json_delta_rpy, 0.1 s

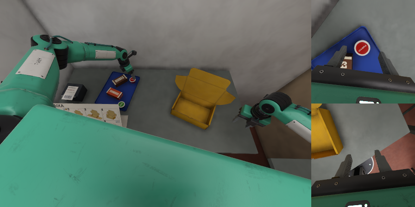R 464 -345 198, 1 1 -100, -24 -97 -1, 55. L 709 374 95, 15 -13 -98, -67 -74 -1, 78. Base. Camera 120 17 818, 47 13 -87, 27 -96 0

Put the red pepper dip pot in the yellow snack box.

{"left": {"position": {"x": -1.4, "y": 0.9, "z": -16.9}}}
